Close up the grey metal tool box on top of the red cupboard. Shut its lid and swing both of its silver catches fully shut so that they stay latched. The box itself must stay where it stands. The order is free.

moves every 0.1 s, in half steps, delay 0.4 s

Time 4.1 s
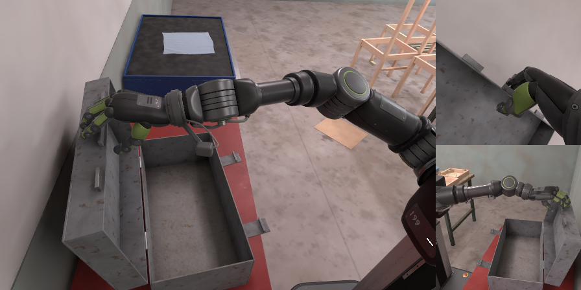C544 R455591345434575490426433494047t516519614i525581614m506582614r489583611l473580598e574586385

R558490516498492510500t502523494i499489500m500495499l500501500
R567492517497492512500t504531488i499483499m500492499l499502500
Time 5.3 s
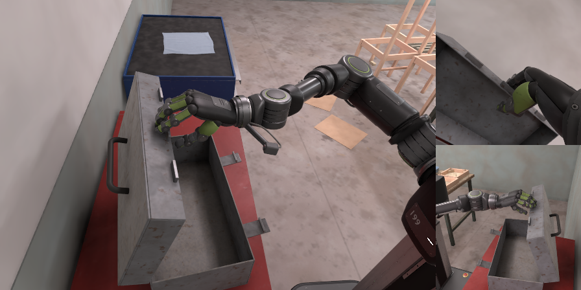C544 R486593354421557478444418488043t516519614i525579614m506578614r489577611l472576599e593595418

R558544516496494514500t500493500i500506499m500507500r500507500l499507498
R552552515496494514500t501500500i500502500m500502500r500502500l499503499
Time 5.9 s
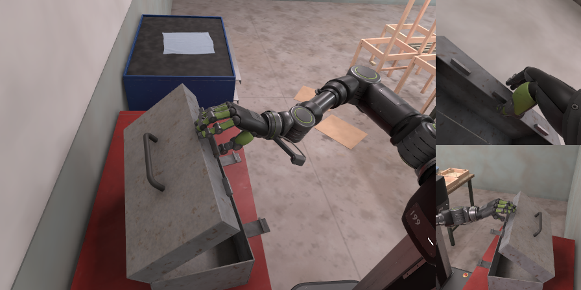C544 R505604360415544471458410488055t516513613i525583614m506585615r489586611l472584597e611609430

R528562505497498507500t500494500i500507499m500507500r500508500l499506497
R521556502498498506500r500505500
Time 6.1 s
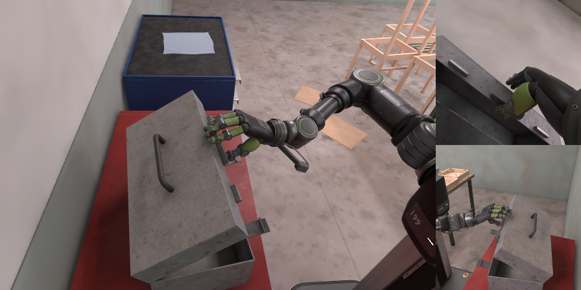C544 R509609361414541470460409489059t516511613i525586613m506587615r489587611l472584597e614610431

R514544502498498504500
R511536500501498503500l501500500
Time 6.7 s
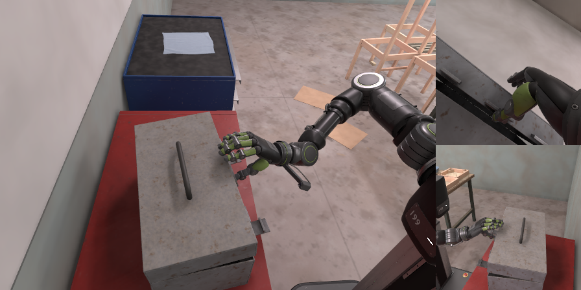C544 R516625363412534467467406490077t516500613i525592612m507595615r489595611l471593593e619613432

R501506498t500507501
R501506498t500507501
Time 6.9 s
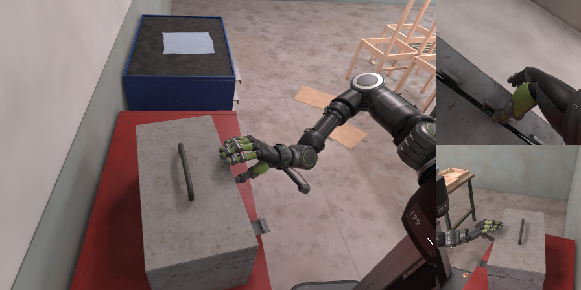C544 R517627363412534467468406489078t516500613i525592612m507595615r489595611l472592594e619614432

R501506498t500507501
R501506498t500507501
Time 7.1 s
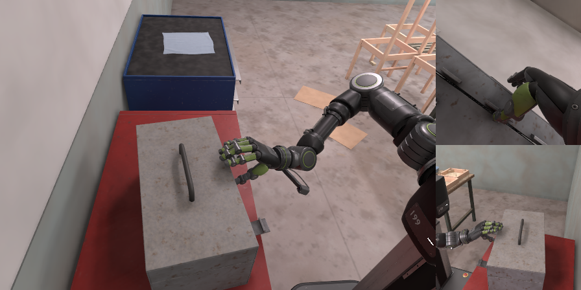C544 R517628363412534467468406489077t516501613i525593612m507595615r489595611l472592594e618614432

R501506498
R501506498t500506501
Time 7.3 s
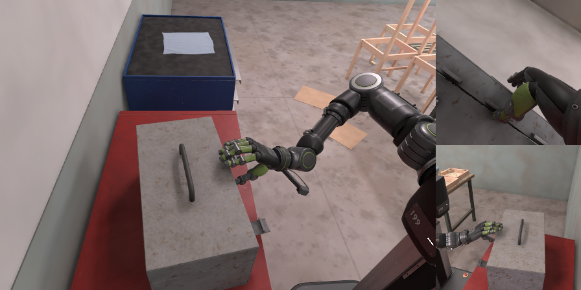C544 R517629363412534467468406490076t516502613i525593612m507595615r489595611l472593593e618614432

R499506497t500505500
R499506497
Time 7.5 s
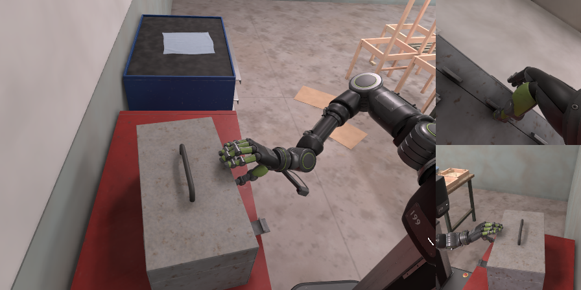C544 R517630363412534467468406489074t516503613i525593612m507595615r489595611l472593593e618614432

hold
R501502498t500501500
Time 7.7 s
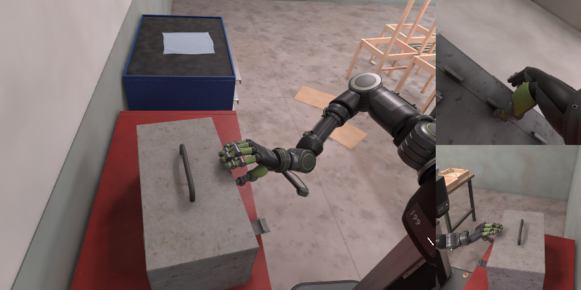C544 R517631363412534467468406489072t516506614i525593612m507595615r489595611l472593593e618614432

Rt499499500
Rt499498500
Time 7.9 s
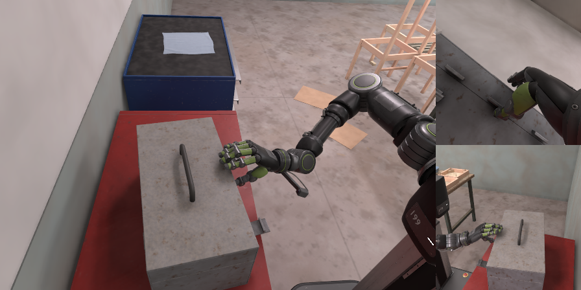C544 R517631363412534467468406489069t516508614i525593612m507595615r489595611l472593593e617614432

Rt500497500
Rt500497500
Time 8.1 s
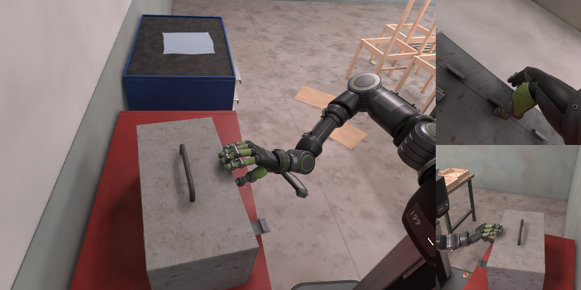C544 R517632363412534467468406489068t517509614i525593612m507595615r489595611l472593593e617614432

Rt500497500
R499500497
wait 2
R501500498
hold
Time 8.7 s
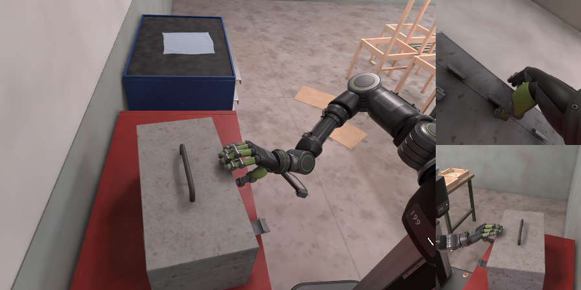C544 R517632363412534467468406489072t516506614i525593612m507595615r489595611l472593593e617614432

hold
R514496497499500502500t500494500i500507498m500506500r500503500l499504498
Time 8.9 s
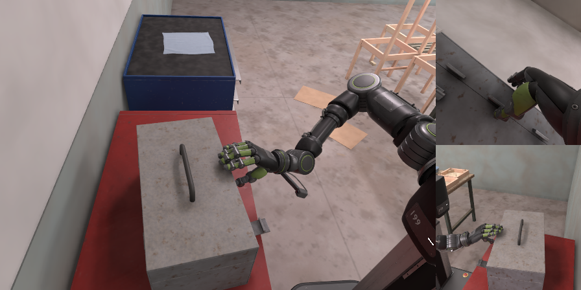C544 R517632363412534467468406489072t516505614i525593612m507595615r489595611l472593593e617614432

R532496496499498502500t500493500i500508498m500507500r500504499l499505497
R556512485498496504500
R571534469498496506500r500503499
R570552442497494507500
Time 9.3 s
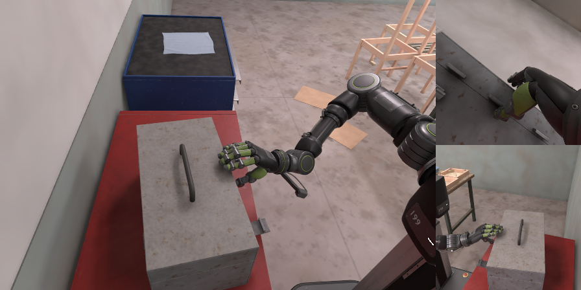C544 R517632363412534467468406489072t516505614i525593612m507595615r489595611l472593593e617614432

R557554420496492509500
R537542407497492507500e411520474
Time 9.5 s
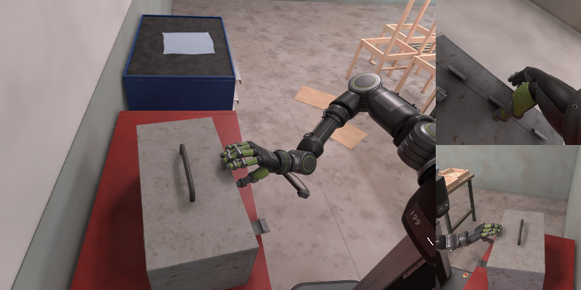C544 R519632363412533466469406490081t516501614i525597611m507599615r489599611l471595592e619614432

R522522407498494506500
R509492426498496504500
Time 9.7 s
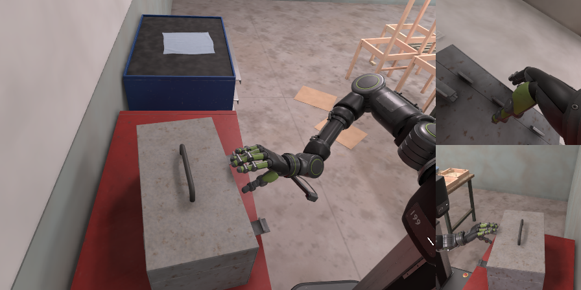C544 R526634361412531465470405490083t516498614i525599610m507602615r489597612l471596592e621615432

R504466450
R500448474
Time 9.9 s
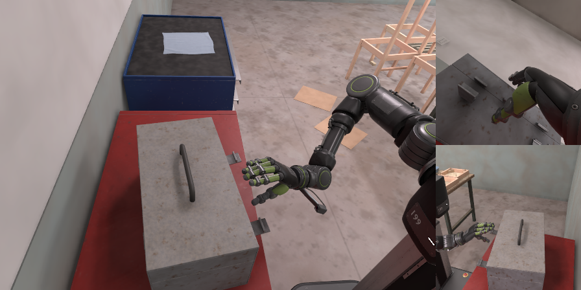C544 R533641352412527462474404491083t516498614i525599610m507602615r489601610l471595592e611617430

R496442488
R487440495
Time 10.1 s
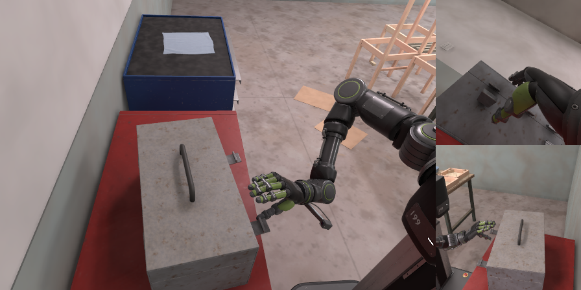C544 R534642345412526461475403491083t516498614i525599610m507602615r489601610l471596592e607618428

R479444493
R472456490t501501500
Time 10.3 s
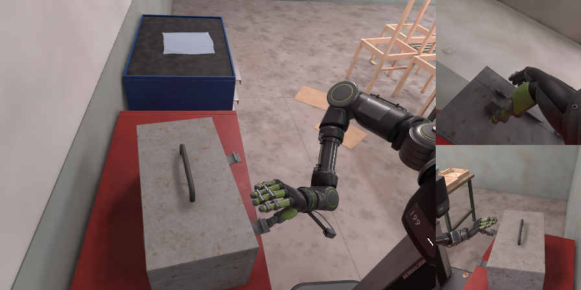C544 R534640340412525460477403491083t516498614i525599610m507602615r489602610l471596592e603618426

R470466489
R473478491
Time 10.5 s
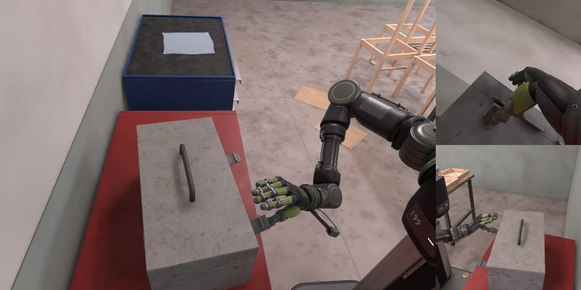C544 R534635338412525460476403491083t516498613i525599610m507602615r489602610l471596592e603617427

R479486493
R489492495
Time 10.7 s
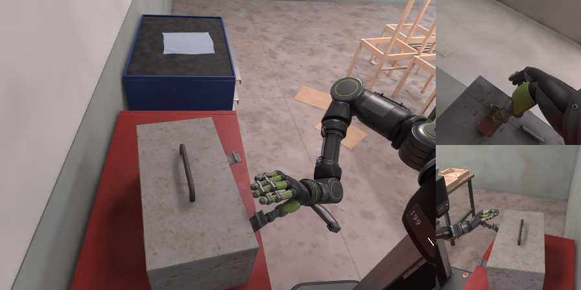C544 R532629338412525460476403491083t516497613i525599610m507602615r489602610l471596592e604615427

hold
Rt500501500
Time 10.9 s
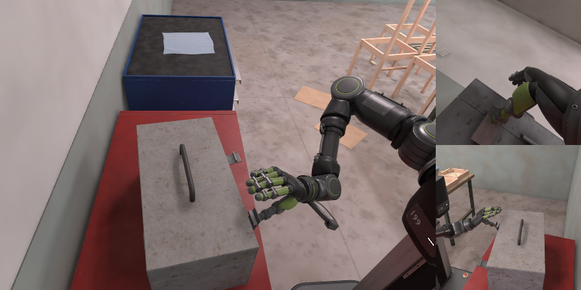C544 R529626337412525459476403491083t516497613i525599610m507602615r489602610l471596592e603614427

R499500497
hold
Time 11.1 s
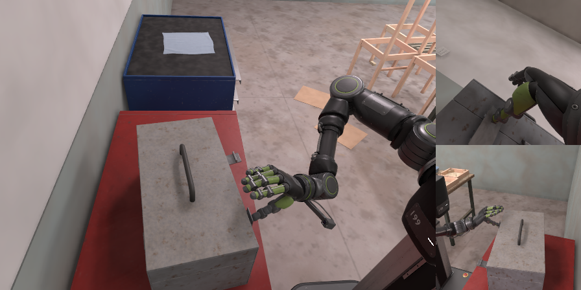C544 R527624337412525460476403491083t517498613i525599610m507602615r489602610l471596591e602614426

R505502504t499502501
R514508514
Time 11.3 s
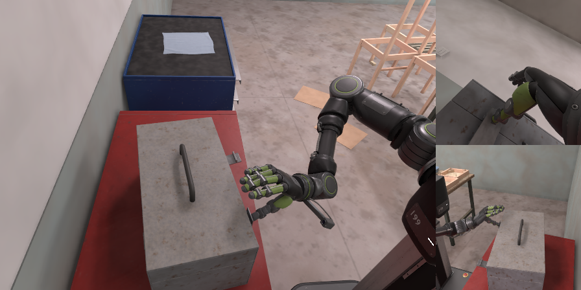C544 R526624336412525460476403491083t517497613i525599610m507602615r489602610l471596591e601614426

R522516535502502501500t499502501
R529524555t500501500
R526534578499502502500
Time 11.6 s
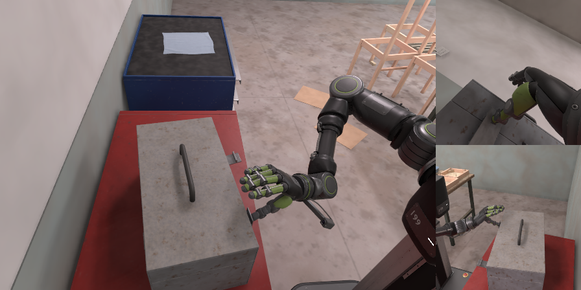C544 R526624336412525460476403491083t517497613i525599610m507602615r489602610l471596591e601614426

R519540590
R508544601
